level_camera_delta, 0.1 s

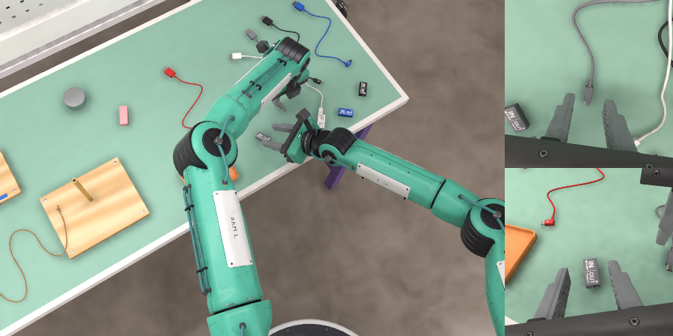R 97 1263 555, -70 60 39, 48 0 88, 44. L 126 1262 667, -1 100 1, 84 0 53, 33. Camera 2162, 3 94 34, 100 -4 0

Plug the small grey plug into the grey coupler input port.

R500502500 L500503500500500500500
